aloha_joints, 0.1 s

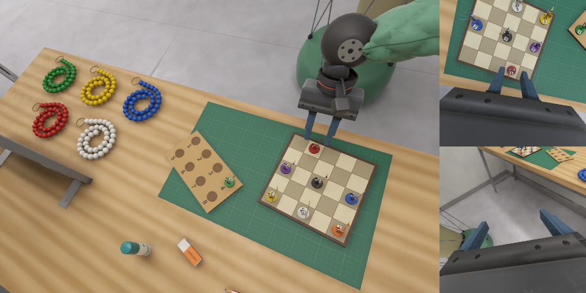R joints 42 27 -24 118 -83 89 -37, 654 -40 144, -12 85 -52, 98 19 9, 110. L joints -10 100 3 117 -110 74 80, 645 653 57, 29 32 -90, 73 -69 -1, 33. Torso joints 521. Camera 847 858 607, 2 -45 -89, -92 34 -19
[-0.168, 1.743, 0.055, 2.034, -1.924, 1.290, 1.393, 0.30, 0.729, 0.472, -0.417, 2.054, -1.452, 1.547, -0.640, 1.00, 0.521]

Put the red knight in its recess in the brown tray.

[-0.234, 1.752, 0.078, 2.014, -1.939, 1.248, 1.402, 0.30, 0.729, 0.472, -0.417, 2.054, -1.452, 1.547, -0.640, 1.00, 0.521]
